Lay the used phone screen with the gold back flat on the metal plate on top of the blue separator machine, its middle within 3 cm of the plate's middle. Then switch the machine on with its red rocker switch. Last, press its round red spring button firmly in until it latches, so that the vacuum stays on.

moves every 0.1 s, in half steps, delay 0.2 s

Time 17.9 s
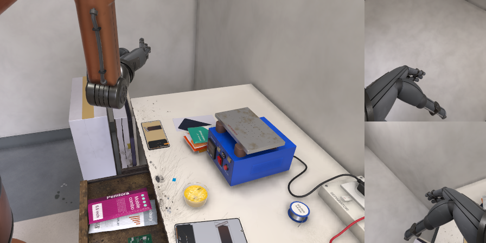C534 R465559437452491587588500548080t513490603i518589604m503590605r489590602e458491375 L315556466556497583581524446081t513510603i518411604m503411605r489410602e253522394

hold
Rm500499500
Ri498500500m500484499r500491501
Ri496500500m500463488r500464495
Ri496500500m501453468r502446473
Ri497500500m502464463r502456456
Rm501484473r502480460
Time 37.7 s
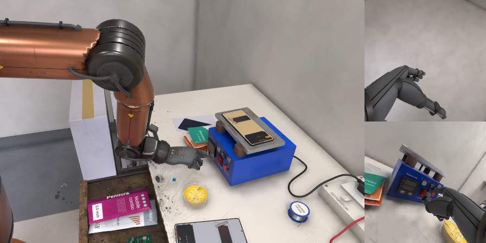C534 R517636405551582527585456471000t527565579i524592602m505533554r491532549e475540369 L315556466556497583581524446081t513510603i518411604m503411605r489410602e253522394

R500500500i500501499
hold
hold
hold
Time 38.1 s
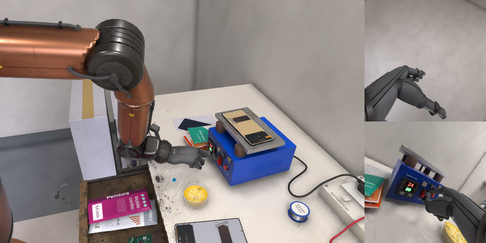C534 R517636405551581527585456471000t527565579i524591602m505533554r491532549e475540370 L315556466556496583581524446081t513510603i518411604m503411605r489410602e253522394

hold
Ri500500501
R498500499
R489500495
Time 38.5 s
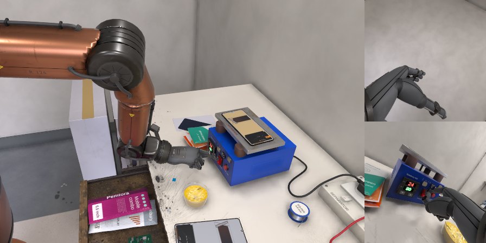C534 R517636405551582527585456471000t527565579i524592602m505533554r491532549e475540370 L315556466556496583581524446081t513510603i518411604m503411605r489410602e253522394

R483500490
R487500479i500500499
R496500470
R505500465
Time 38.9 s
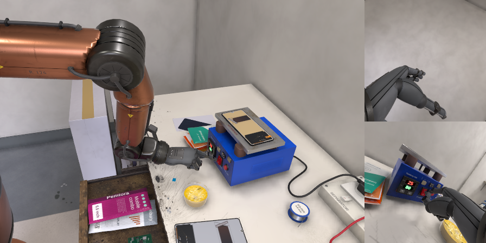C534 R515636404551582527585456471000t527565579i524592603m505533554r491532549e475540369 L315556466556497583581524446081t513510603i518411604m503411605r489410602e253522394

R511500465
R513500475
R511500485
hold
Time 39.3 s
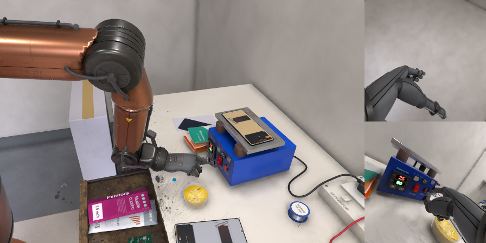C534 R516636397551582527585456472000t527565579i524592602m505533554r491532549e475539366 L315556466556496583581524446081t513510603i518411604m503411605r489410602e253522394

hold
hold
hold
hold
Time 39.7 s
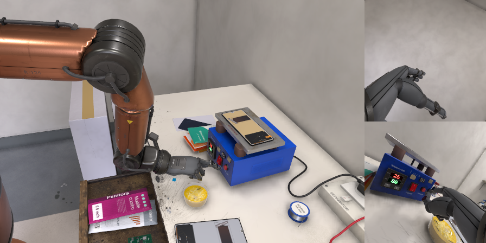C534 R517636395551582527585456471000t527565579i524592602m505533554r491532549e475539365 L315556466556497583581524446081t513510603i518411604m503411605r489410602e253522394

hold
hold
hold
R504500502
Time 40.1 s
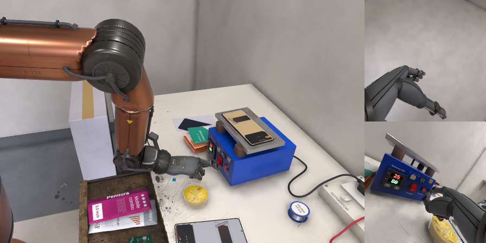C534 R517636395551582527585456471000t527565579i524592602m505533554r491532549e475539365 L315556466556497583581524446081t513510603i518411604m503411605r489410602e253522394

R509500504
R512500503
R510500502
R510500502
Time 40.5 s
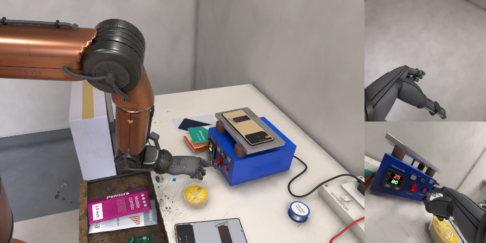C534 R518637396551582527585456471000t527565579i524592602m505533554r491532549e475539365 L315556466556497583581524446081t513510603i518411604m503411605r489410602e253522394

R509500504
R507498503
R507498503i500499501
R510500502i501500500
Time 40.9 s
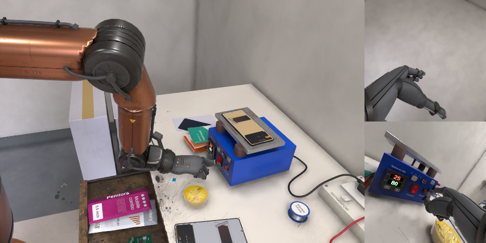C534 R520637396551582527585456471000t527565579i524592602m505533554r491532549e475539366 L315556466556496583581524446081t513510603i518411604m503411605r489410602e253522394

R510500502i501500500
R500500500i502503499
Ri502503499
Ri503503499
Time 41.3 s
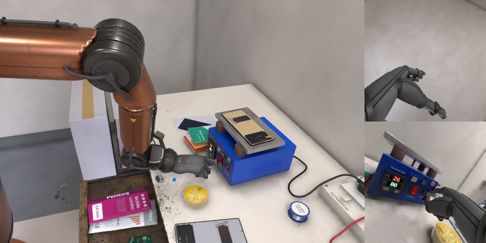C534 R521636397551581527585456471000t527565579i523588603m505533554r491532549e475539366 L315556465556496583581524446081t513510603i518411604m503411605r489410602e253522394

Ri502504499
hold
R502500501i502504499
R500500500i503505498
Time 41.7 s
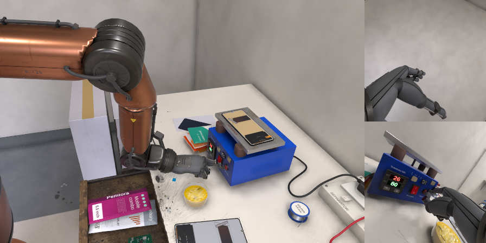C534 R521636397551582527585456471000t527565579i524590603m505533554r491532549e475539366 L315556466556496583581524446081t513510603i518411604m503411605r489410602e253522394

R491498496
R475494491500498500500
R463480486496494505500
R453466482491492511500i499499500
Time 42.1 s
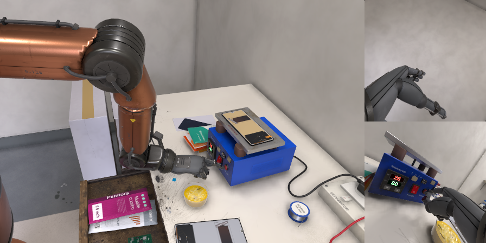C534 R520637396551582527585456471000t527565579i525592602m505533554r491532549e475539366 L315556466556497583581524446081t513510603i518411604m503411605r489410602e253522394

R450446484486488518500i498498501
R448432488482484521500i498498501
R453422492481484522500
R459418495481484524500e455368524
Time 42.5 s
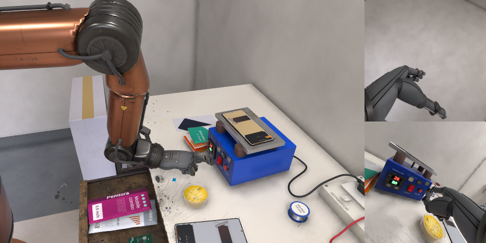C534 R510629393543587525590461479000t527565580i525594601m505533554r491532549e474527365 L315556466556496583581524446081t513510603i518411604m503411605r489410602e253522394

R469426497483486523500e447384525
R479442497487488518500
R490468498
hold
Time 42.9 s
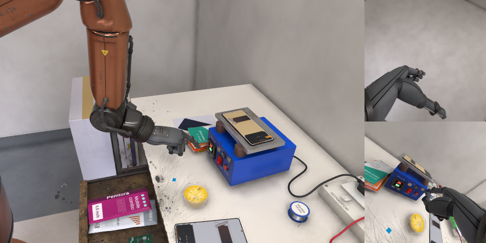C534 R501612392525595516597475495000t527565580i524593602m505533554r491532549e465500369 L315556466556496583581524446081t513510603i518411604m503411605r489410602e253522394

R502500501499500502500
hold
hold
hold
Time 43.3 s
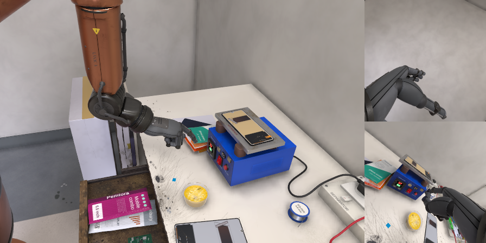C534 R500609391520597514598480498000t527565580i524593602m505533554r491532549e461494370 L315556466556497583581524446081t513510603i518411604m503411605r489410602e253522394

R500500500t500495507i499499501m500500504r500499501
Rt498476520i497498501m500501520r500497512
Rt492451526i495497502m499522544r499508538
Rt489437518i495497502m499550546r498540551
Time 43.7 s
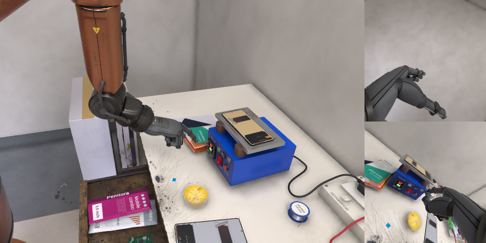C534 R500608391520597514598480498000t527565581i524593602m505533554r491532549e461494370 L315556466556497583581524446081t513510603i518411604m503411605r489410602e253522394

Rt488446506i496498501m499549530r498554540
Rt491466498m500534509r499551516
Rm500517500r500524501
Rt498494498r500512498
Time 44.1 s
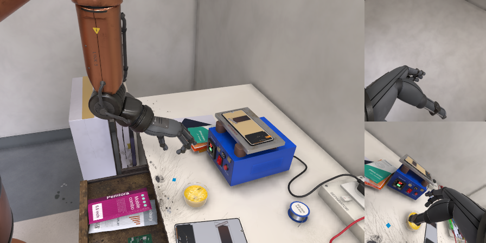C534 R500609391520597514598480498063t518505607i518590604m504572605r490561602e461494370 L315556466556497583581524446081t513510603i518411604m503411605r489410602e253522394

hold
hold
hold
hold
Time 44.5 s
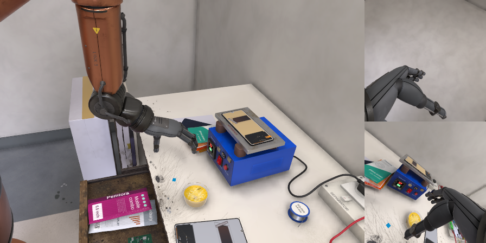C534 R500609391520597514598480498080t513490603i518589604m504589605r489589603e461494370 L315556466556497583581524446081t513510603i518411604m503411605r489410602e253522394

hold
hold
hold
hold
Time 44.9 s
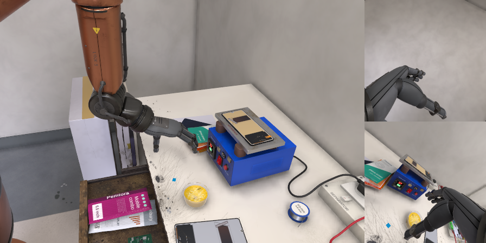C534 R500609391520597514598480498080t513490603i518589604m504589605r489590602e461494370 L315556466556497583581524446081t513510603i518411604m503411605r489410602e253522394

hold
hold
hold
hold
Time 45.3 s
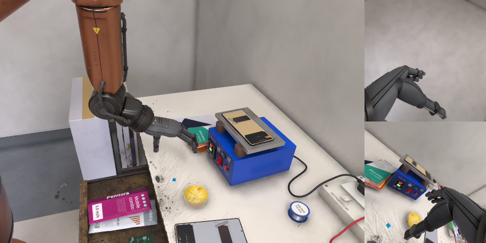C534 R500609391520597514598480498080t513490603i518589604m504589605r489590602e461494370 L315556466556497583581524446081t513510603i518411604m503411605r489410602e253522394

hold
hold
hold
hold
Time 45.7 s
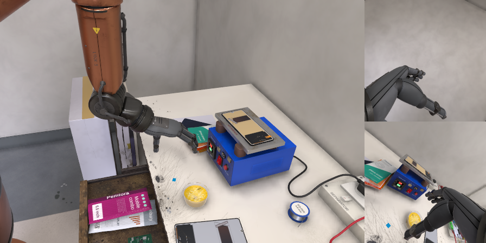C534 R500609391520597514598480498080t513490603i518589604m504589605r489590602e461494370 L315556466556497583581524446081t513510603i518411604m503411605r489410602e253522394

hold
hold
hold
hold
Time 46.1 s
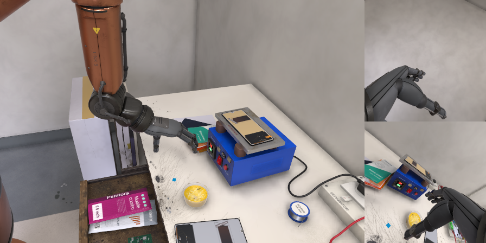C534 R500609391520597514598480498080t513490603i518589604m504589605r489590602e461494370 L315556466556497583581524446081t513510603i518411604m503411605r489410602e253522394

done
